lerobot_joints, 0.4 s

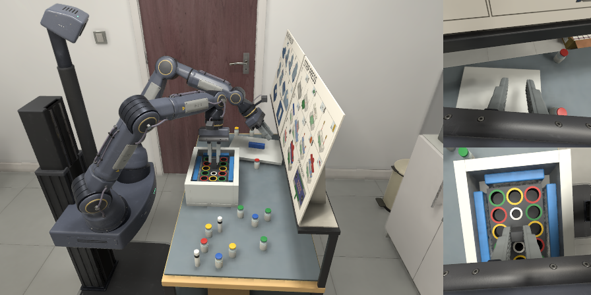R joints -32 43 13 72 -35 95 140, 454 1 134, 0 -30 -95, -100 -1 0, 18. L joints -2 32 0 79 -13 29 -11, 676 212 124, 65 -17 -74, -25 -97 0, 27. Torso joints 432. Base. Camera 559 -954 774, -7 85 -52, 100 7 -2
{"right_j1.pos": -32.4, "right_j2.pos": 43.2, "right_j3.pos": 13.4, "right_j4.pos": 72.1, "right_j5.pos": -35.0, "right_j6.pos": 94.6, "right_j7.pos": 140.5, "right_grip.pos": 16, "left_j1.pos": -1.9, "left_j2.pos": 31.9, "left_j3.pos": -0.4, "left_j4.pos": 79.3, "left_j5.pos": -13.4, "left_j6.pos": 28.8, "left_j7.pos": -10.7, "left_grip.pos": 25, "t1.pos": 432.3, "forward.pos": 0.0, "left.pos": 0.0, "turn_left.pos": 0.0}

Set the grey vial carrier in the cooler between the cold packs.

{"right_j1.pos": -31.6, "right_j2.pos": 44.5, "right_j3.pos": 12.6, "right_j4.pos": 76.0, "right_j5.pos": -35.3, "right_j6.pos": 89.6, "right_j7.pos": 142.1, "right_grip.pos": 0, "left_j1.pos": -1.9, "left_j2.pos": 31.9, "left_j3.pos": -0.4, "left_j4.pos": 79.3, "left_j5.pos": -13.4, "left_j6.pos": 28.8, "left_j7.pos": -10.7, "left_grip.pos": 25, "t1.pos": 432.3, "forward.pos": 0.0, "left.pos": -0.1, "turn_left.pos": 0.0}
